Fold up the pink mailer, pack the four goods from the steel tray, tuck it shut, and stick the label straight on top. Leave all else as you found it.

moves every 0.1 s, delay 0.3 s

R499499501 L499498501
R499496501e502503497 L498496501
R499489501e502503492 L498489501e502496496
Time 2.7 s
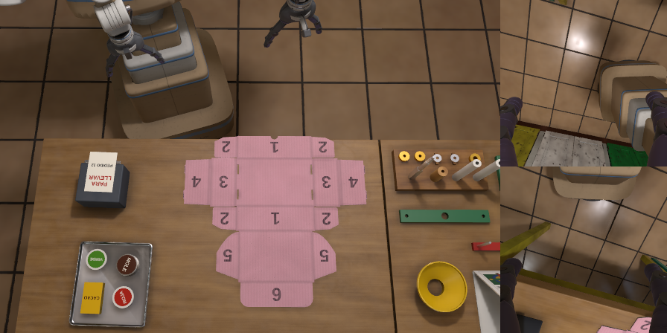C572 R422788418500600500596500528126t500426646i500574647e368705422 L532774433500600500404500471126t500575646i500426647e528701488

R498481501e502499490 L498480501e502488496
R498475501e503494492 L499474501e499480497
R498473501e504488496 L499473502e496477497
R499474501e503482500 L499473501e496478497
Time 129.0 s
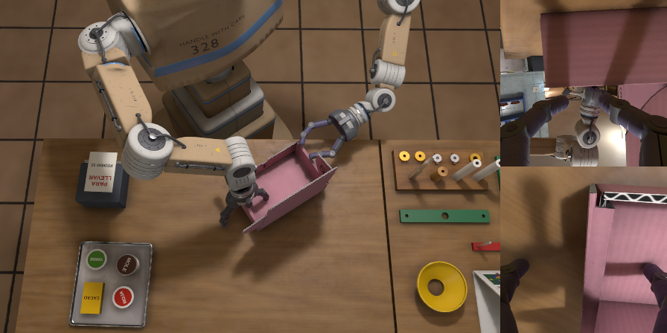C572 R498818321504598482584507554111t500437646i500565646e450720332 L543801362417521448553500415031t500524646i500477647e598754451

R492458507500500500500t500505500i500488500 L499503501
R488469507500500499500t500507499i500495500 L499504501i500501500
R471481502498501496500t500508499i500496500
R452488495497501492500t500508500i500498500e440492487
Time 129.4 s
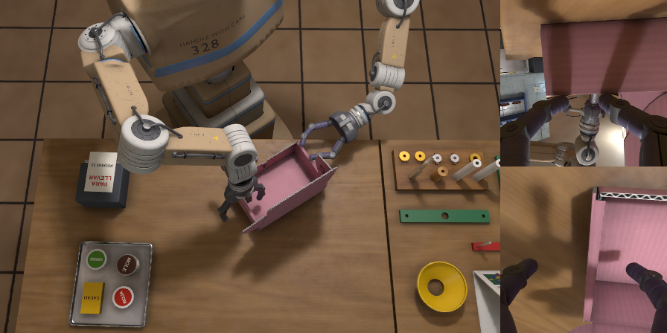C572 R497803323503598480584508554089t500444647i500550647e446710333 L543803362417521448553499415031t500524646i500477647e598755450

R444493487498500492500t500502501i500489500e429497489
R445497481499500494500t500498500i500499500 Lt500500501
R451499475499500497500t500501500i500501500
R457501471t500503500
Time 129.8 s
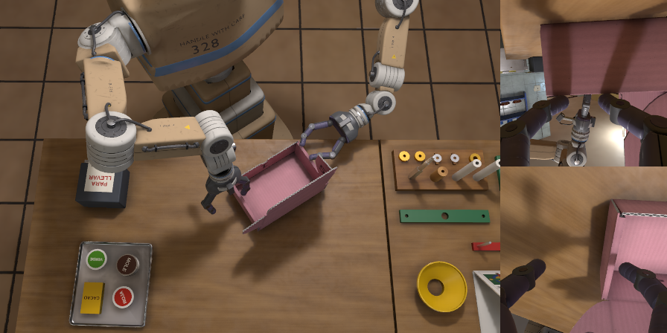C572 R482795322511597477585503553074t500454646i500545647e423706329 L543803362417520448553499415030t500524646i500477647e597756450

R458502466t500503500
R459503463
R460505460e472510507
R462506459e479510506
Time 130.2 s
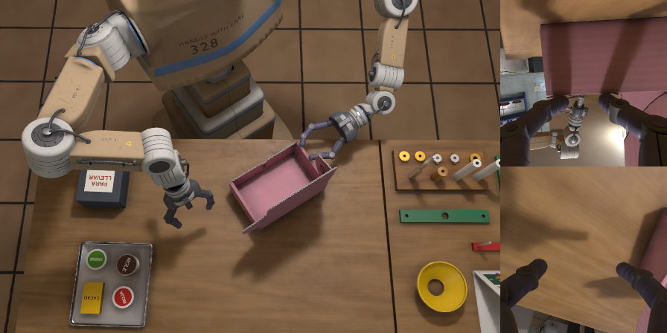C572 R461796310515596477584500554072t500455646i500543647e399711330 L543803362417520448553499415030t500523646i500477647e597756450

R462505458e483514504
R463506459 Lt500500499
R466506460
R468506461
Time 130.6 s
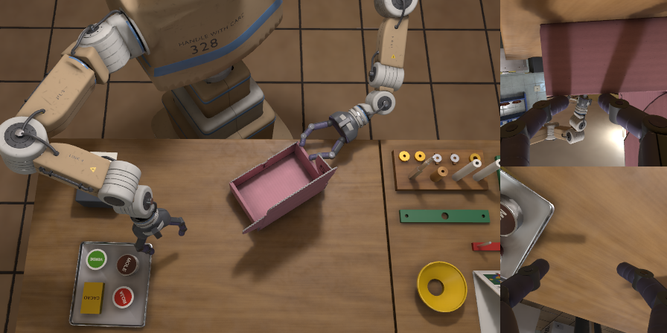C572 R447798295515596477584499554071t500455646i500544647e389715332 L543803362417520448553499415030t500523646i500477647e597756450

R472504464
R475504468
R479503473
R483502479 Li500501501
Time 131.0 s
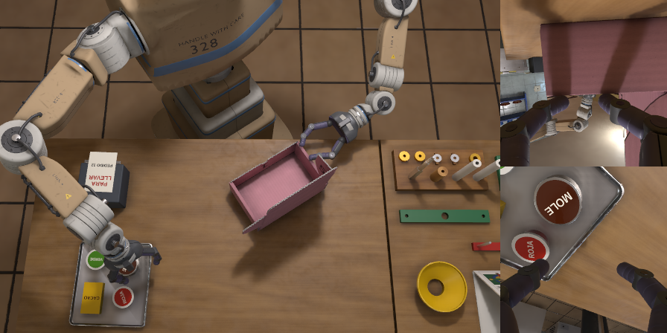C572 R431801277515596477585499553072t500455646i500544647e387720333 L543803362417520449552499415030t500524646i500477646e597755450

R490500487
Lt500499500i500503500
Lt500495499i500508498
R500498501
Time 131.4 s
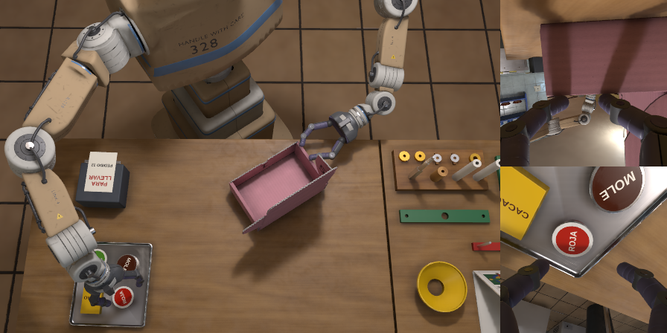C572 R421803264515596477584499554072t500455646i500544647e392721330 L543803362417520449552499415031t500524646i500477646e597755450

Li500507498
R501499502 Lt500498500i500504499
R500505502 Lt500499500i500503500
R498513503 Lt500501500i500502500
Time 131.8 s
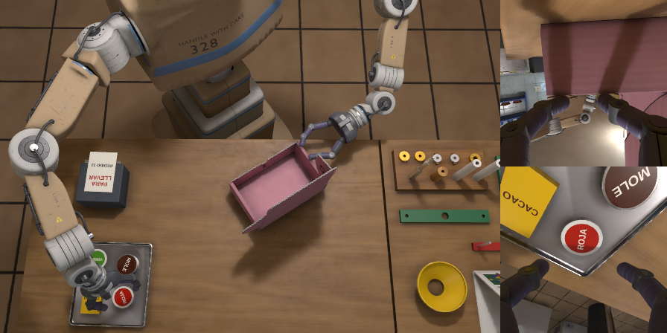C572 R420804263515596477585500553072t500455646i500544647e393722330 L543803362417520449552499415027t500522645i500478646e597755450

R497517503
R497518503500499500500 Li500501500
R498517502
R500514501
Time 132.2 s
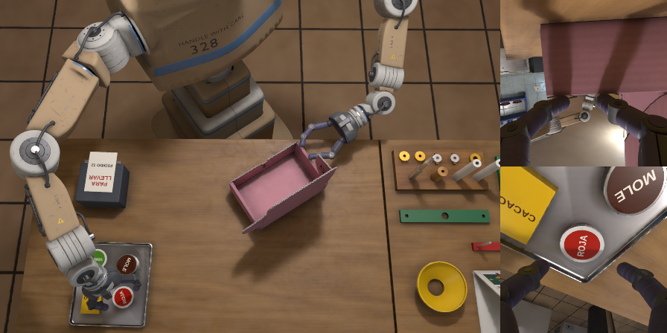C572 R420808263515596477585500553072t500455646i500544647e392723330 L543803362417520449552499415027t500521645i500478646e597755450

R501511501
R501509502
R500505502
hold
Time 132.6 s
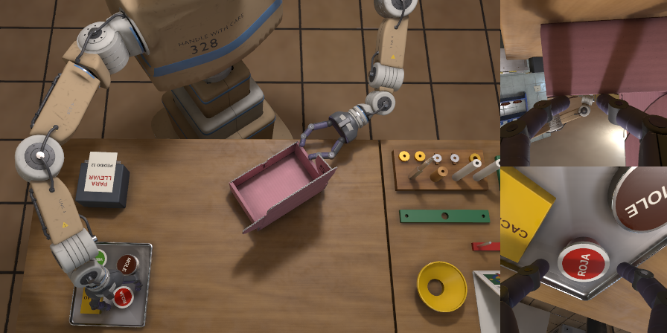C572 R419815263515596477584500554072t500455646i500544647e393727329 L543803362417520449552499415027t500522645i500478646e597755450

hold
hold
hold
hold
R501498501
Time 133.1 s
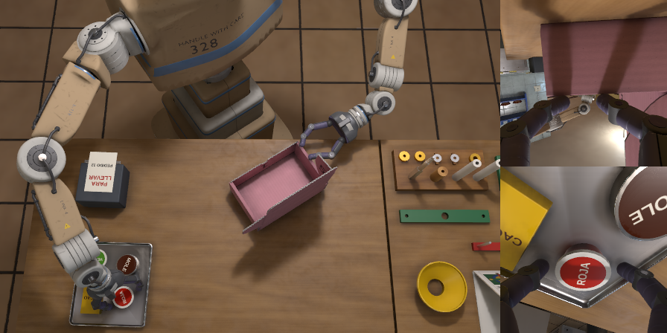C572 R419818263515596477584500554072t500455646i500544647e393729329 L543803362417520449552499415027t500522645i500478646e597755450

hold
R501498501
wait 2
Rt500503500i500497500
Rt500505500i500495500
hold
Rt500505500i500495500
Rt500505500i500495500
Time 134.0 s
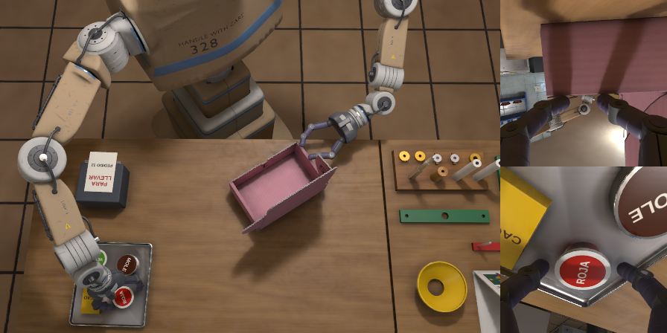C572 R419818263515596477584500554069t500457646i500542647e393729329 L543803362417520449552499415027t500522645i500478646e597755450

Rt500505500i500495500
Rt500505500i500495500
Rt500505500i500495500
Rt500505500i500495500
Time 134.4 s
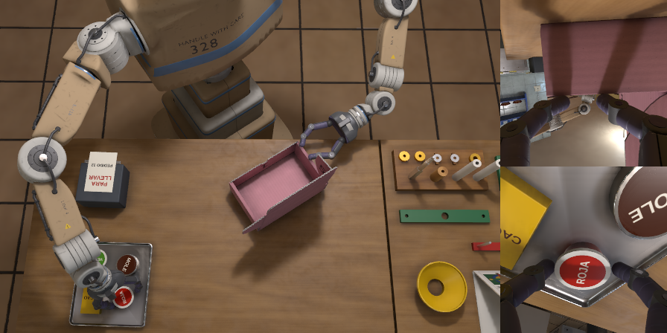C572 R419818263515596477584500554058t500462646i500537647e393729329 L543803362417520449552499415027t500522645i500478646e597755450

Rt500501500i500498500
Rt500504499i500493499
Rt500507498i500488497
Rt500509498i500486497
hold
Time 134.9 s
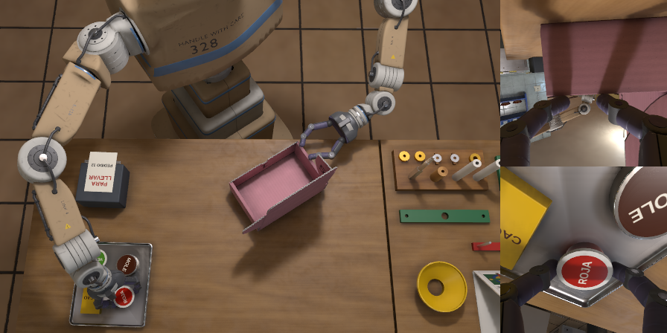C572 R419818263515596477584500554049t500467647i500533647e393729329 L543803362417520449552499415027t500522645i500478646e597755450

Rt500510498i500486497
hold
hold
R500488502
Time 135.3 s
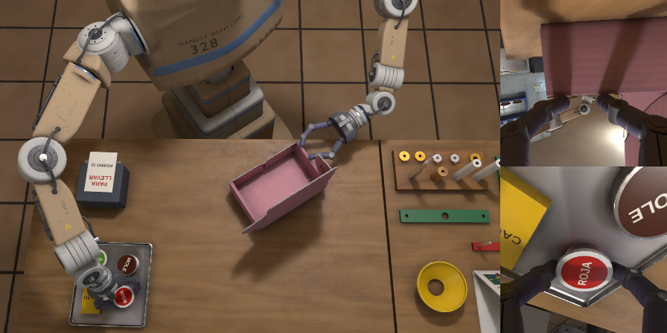C572 R419818263515596477584500554046t500469646i500531646e393729329 L543803362417520449552499415027t500522645i500478646e597755450

R500477502
R501474502
R502477504
R507480510
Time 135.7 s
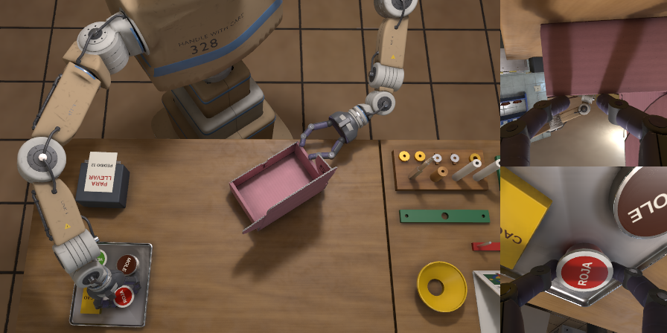C572 R419816263515596477584500554045t500469646i500531646e393728329 L543803362417520449552499415027t500522645i500478646e597755450

R514483518
R522485527
R528486534
R535486541500499500500
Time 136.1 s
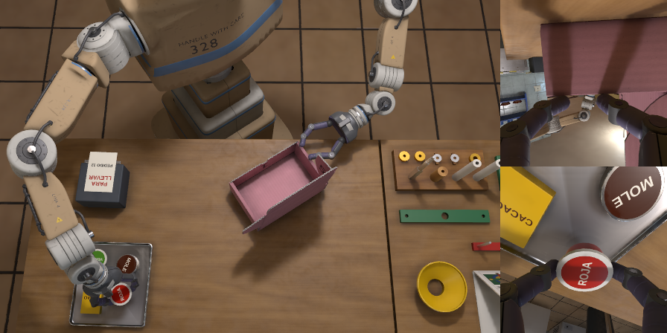C572 R421806266515596477584500554045t500469646i500531646e389723331 L543803362417520449552499415027t500522645i500478646e597755450

R539487546
R543488549e509492497
R546490551501499499500e518488494
R549491551
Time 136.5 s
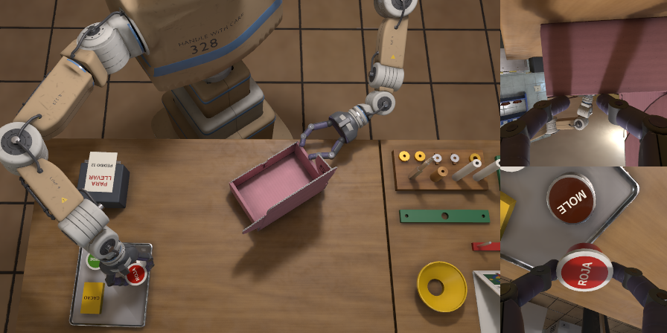C572 R434800281515596476584501555045t500469646i500531646e385721333 L543803362417520449552499415027t500522645i500478646e597755450

R550492550501499500500
R550494548
R549496543502499500500e550486491
R548498536502498499500e553482497
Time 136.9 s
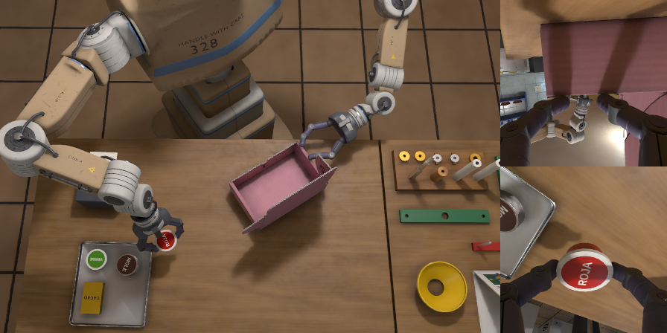C572 R451797299515596475583501555045t500469646i500531646e391717331 L543803362417520449552499415027t500522645i500478646e597756450

R547498530e553484501
R549499525e554492503
R553499521500499500500e557497506
R554499517500498500500e554500510
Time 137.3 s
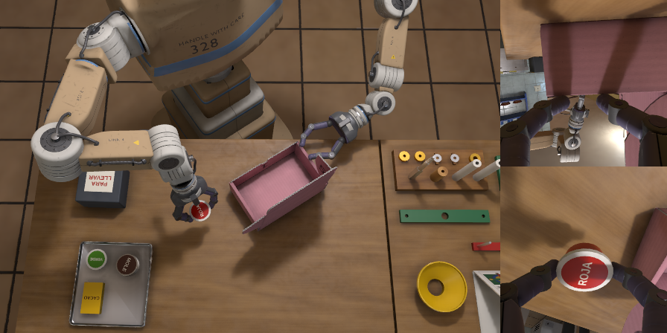C572 R475795319515596477582501557045t500469646i500531646e418709328 L543803362416520449552499415027t500522645i500478646e597756450

R557499515e555502515
R556500513
R554499512500499499500
R549499511
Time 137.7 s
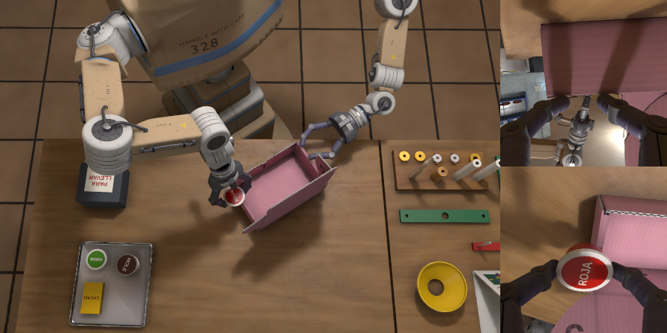C572 R498795327515596477581501558045t500469646i500531646e443708333 L543803362416520449552499415027t500522645i500478646e597756450

R544501510
R539508509
R533516509
R521524506499499499500
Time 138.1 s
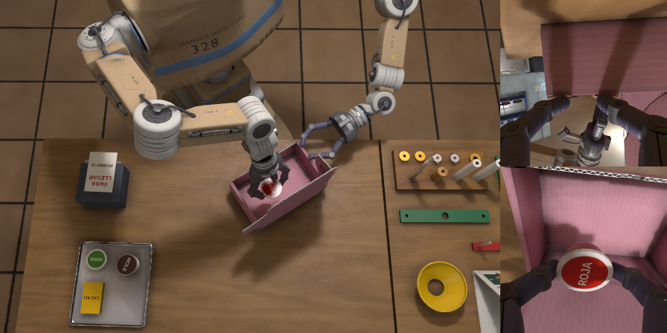C572 R521796333515596478581500559045t500469646i500531646e462711343 L543803362416520449552499415027t500522645i500478646e597756450

R509530502
R501529500
R498526500
R498519500
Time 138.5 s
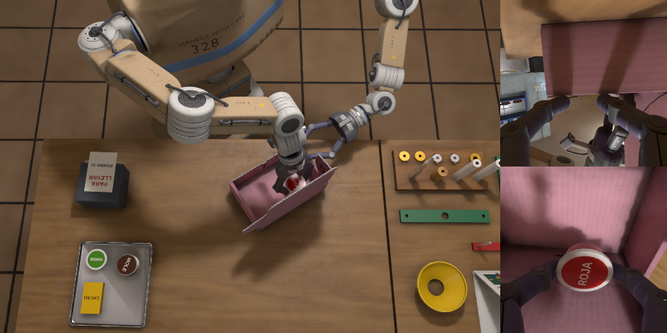C572 R534804336516596478581501559045t500469646i500531646e472720350 L543803362416520449552499415027t500522645i500478646e597756450

R498513500
R498509500
R498506500
hold
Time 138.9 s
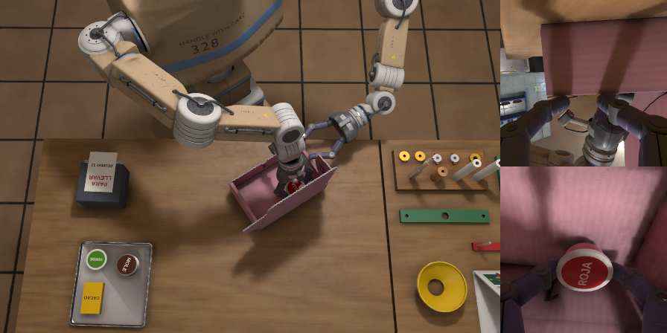C572 R534815336516596477580500559045t500469646i500531646e473726350 L543803362417520449552499415027t500522645i500478646e597755450

hold
hold
hold
hold
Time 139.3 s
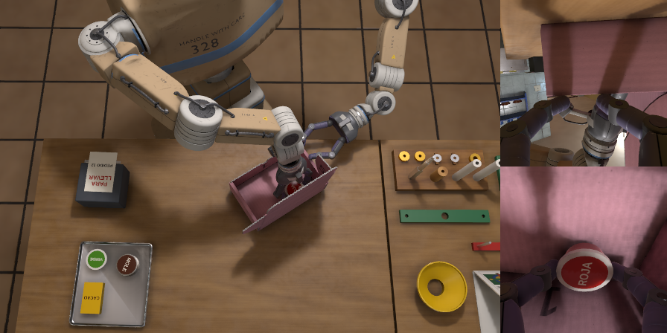C572 R534817336516596477580500559045t500469646i500531646e473727350 L543803362417520449552499415027t500522645i500478646e597756450

R498499500
R497500500
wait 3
Rt500505499i500492499
Rt500501500i500499500
Rt500498500i500502500
R499497501t500496500i500503500
R499487501t500492500i500507500
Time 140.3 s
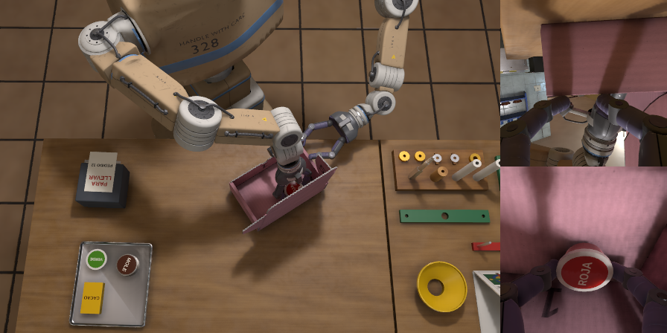C572 R534818336516596477581500559045t500469646i500531646e473727349 L543803362417520449552499415027t500522645i500478646e597756450

R498474501t500492500i500507500
R493460500t500495500i500505500
R487453500t500499500i500501500
R478464499
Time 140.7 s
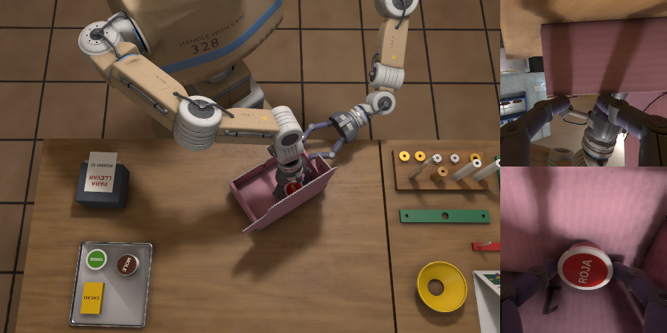C572 R534814336517596477580500559058t500463646i500537647e472724349 L543803362417520449552499415027t500522645i500478646e597756450

R469480497e475482483
R458490493e467487478
R450494490e460486477
R445495488501501501500e455485479
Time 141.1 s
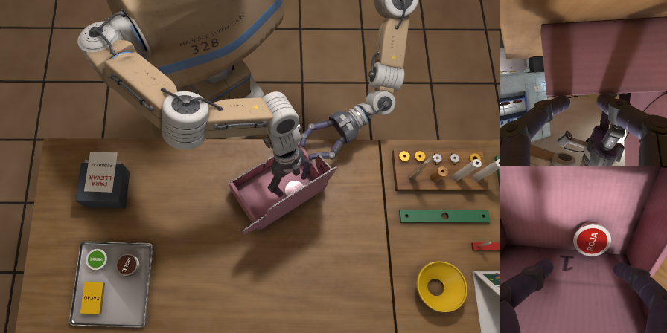C572 R527799336517596477580500559063t500460646i500540647e464713343 L543803362417520449552499415027t500522645i500478646e597756450

R439496485e449489480
R437497482501501501500e443495481
R437498480501502500500
R440498478
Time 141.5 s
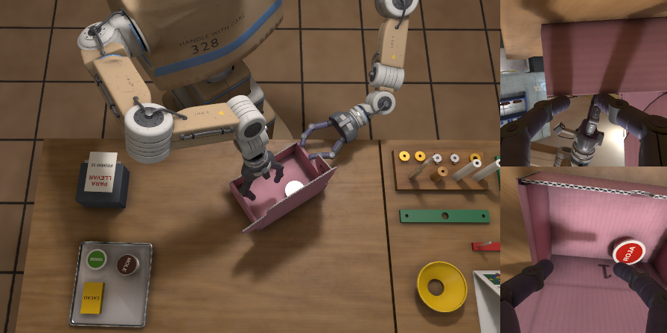C572 R506796331517596477581500559063t500460646i500539647e443707333 L543803362417520449552499415027t500522645i500478646e597756450

R445499477500501501500
R449499474500501502500
R453501473501501502500e454507503
R451503471502501502500e456509506
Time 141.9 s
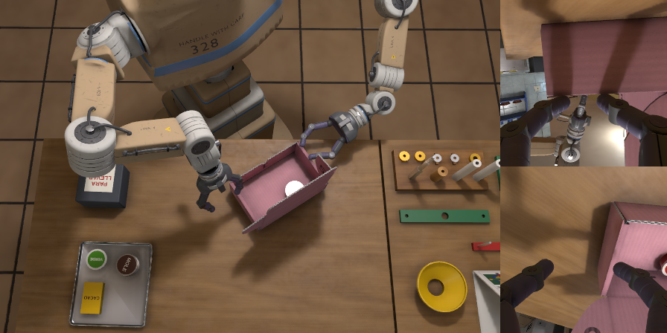C572 R479795321517596477582499558063t500460646i500539647e416708328 L543803362417520449552499415027t500522645i500478646e597756450

R450504469503501503500e459513507
R451506469504501503500
R451507469505501504500
R453508470505501504500
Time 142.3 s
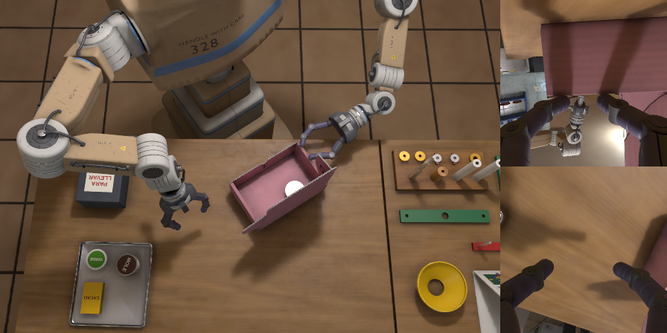C572 R458797309514597479582500557063t500460646i500539647e396713330 L543803362417520449552499415027t500522645i500478646e597756450

R455508472505501504500
R459507475504501505500
R462506476504501505500
R469505480503501503500
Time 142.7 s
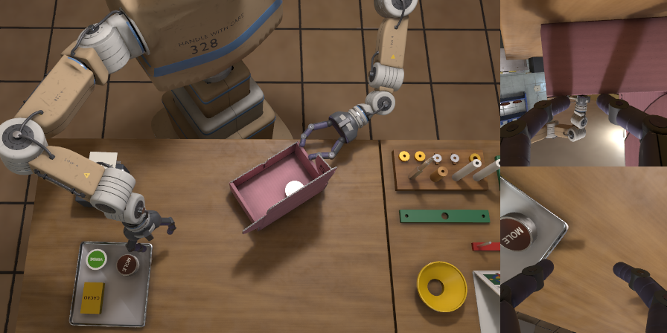C572 R439800297510599487583499556063t500460646i500539647e388717333 L543803362417520449552499415027t500522645i500478646e597756450

R476504485502500503500e509499496
R487501492e508497497
hold
hold
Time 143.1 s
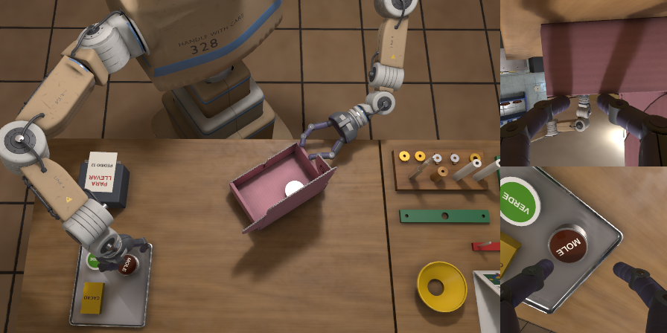C572 R423803286505600494584499554063t500460646i500539647e388719332 L543803362417520449552499415027t500522645i500478646e597756450

hold
hold
hold
hold
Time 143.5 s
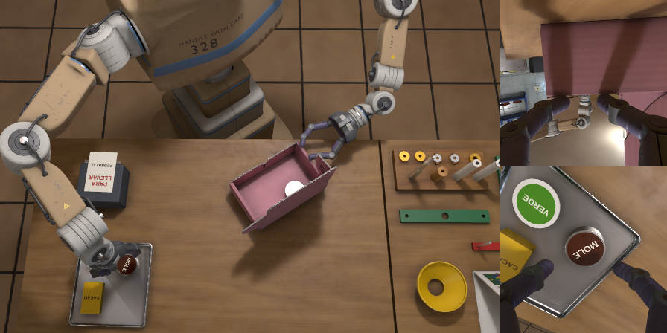C572 R419804284503600494584500555063t500460646i500539647e390718332 L543803362417520449552499415027t500522645i500478646e597755450

R502498502
hold
hold
R501507502500497500500t500498500i500502500
R502515502500495500500t500494500i500506500
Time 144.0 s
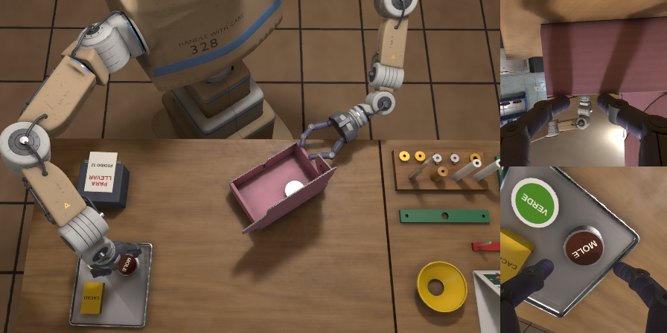C572 R420804284503600494584500555063t500460646i500539647e390718332 L543803362417520449552499415027t500522645i500478646e597755450

R501517501500495500500
R501517501500496500500
R500516501t500499500e502513497
R500514501
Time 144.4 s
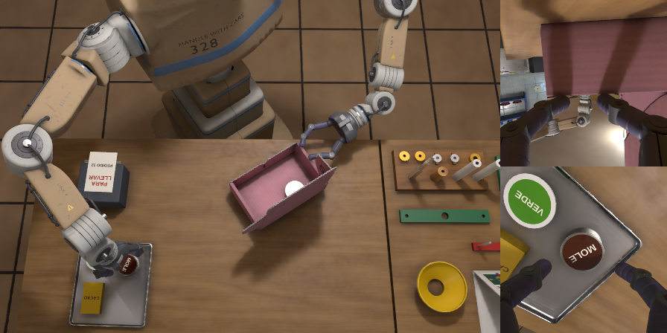C572 R420809284504600495581500559072t500455646i500544647e391720331 L543803362417520449552499415027t500522645i500478646e597755450

R500511502
R500508501
R500504501
hold
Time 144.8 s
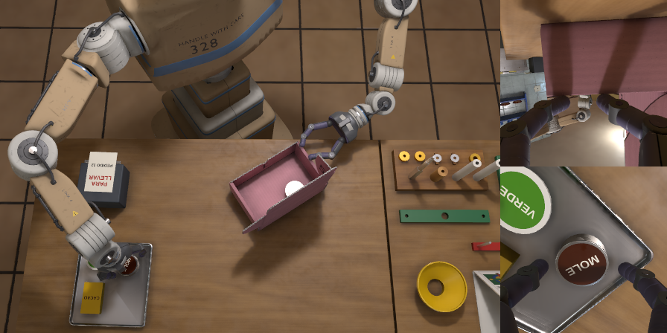C572 R420816284504600495580500561074t500454646i500545647e391725330 L543803362417520449552499415027t500522645i500478646e597755450

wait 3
Rt500505500i500495500
hold
Rt500505500i500495500
Rt500505500i500495500
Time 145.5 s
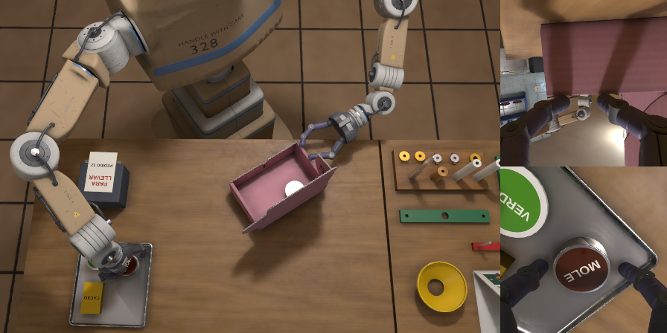C572 R420818284504600495580500561074t500455646i500545647e391726330 L543803362417520449552499415027t500522645i500478646e597755450

Rt500505500i500495500
Rt500505500i500495500
Rt500505500i500495500
Rt500505500i500495500
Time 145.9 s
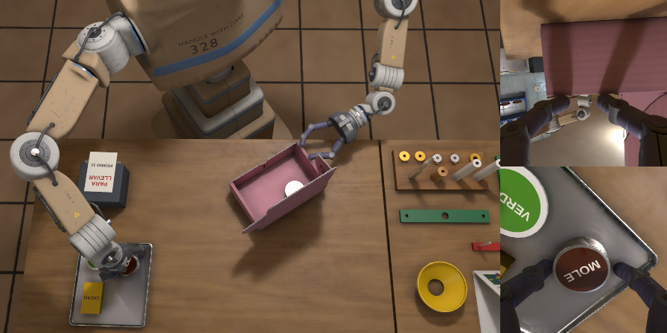C572 R420818284504600495580500561059t500462646i500538647e391726330 L543803362417520449552499415027t500522645i500478646e597755450

Rt500502499i500497499
Rt500505499i500491498
Rt500508498i500486497
Rt500509498
Rt500510498i500486497
Ri500486498
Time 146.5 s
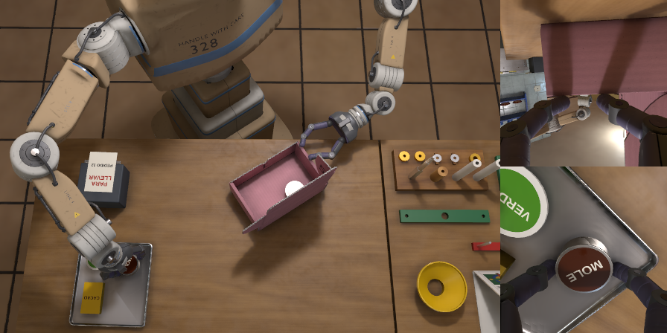C572 R420818284504600495580500561053t500465646i500535646e391726330 L543803362417520449552499415027t500522645i500478646e597755450

hold
hold
R500487501
R500477501
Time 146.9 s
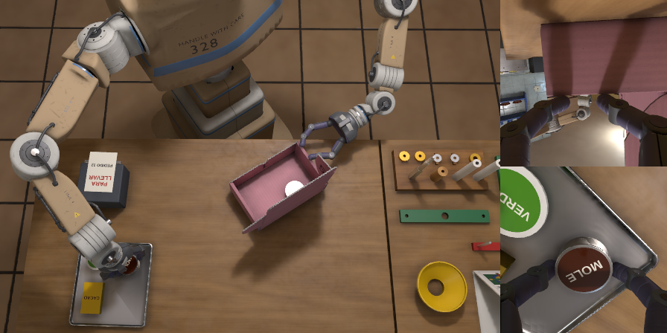C572 R420818284504600495580500561052t500466646i500534646e391726330 L543803362417520449552499415027t500522645i500478646e597755450

R502474503500499500500
R505475505
R513478509
R524480516
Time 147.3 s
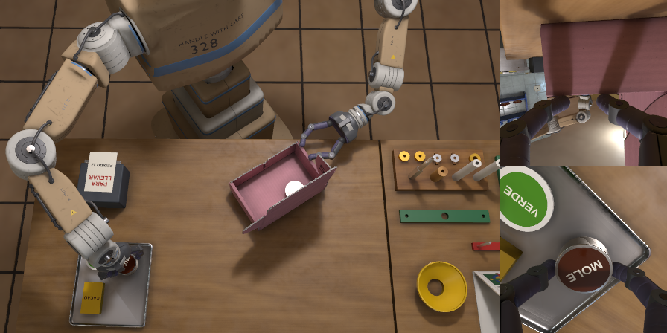C572 R420811284504600495579500561052t500466646i500534647e390723331 L543803362417520449552499415027t500522645i500478646e597755450

R536483524500499500500
R546483530500498500500e517486496
R553484534e527483494
R558486537501498500500e534481494
